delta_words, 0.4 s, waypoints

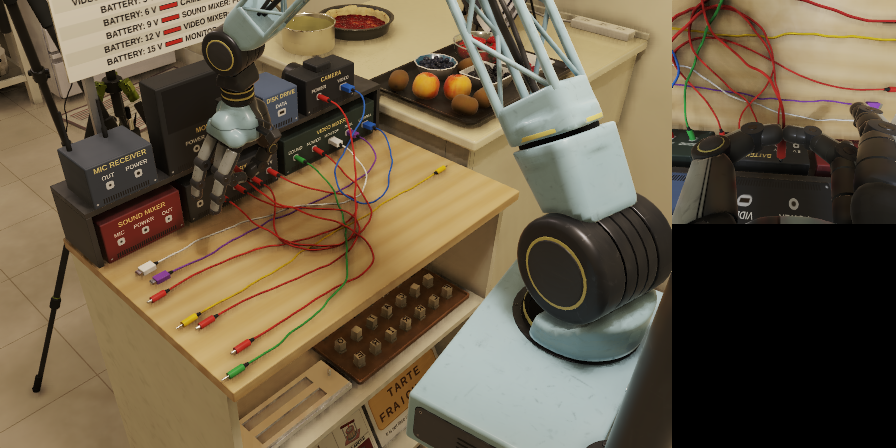R -182 687 1107, -2 100 8, -71 4 -70, 0, tips 0 -13 158, 30 95 177, 0 8 160, -30 94 176. Camera 832, 0 59 81, 100 0 0

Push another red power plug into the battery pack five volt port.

R left 46 down 80 away 5 tipaway 0t500508495i500500500m500485491r500501500
